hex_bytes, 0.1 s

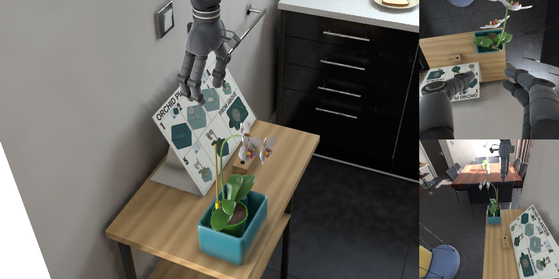R -38 737 1087, -4 100 -4, -60 -5 -80, 60, tips 0 -42 177, 15 40 178, -15 41 178. Base. Camera 1206, -3 64 77, 100 4 0

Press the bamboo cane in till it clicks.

done
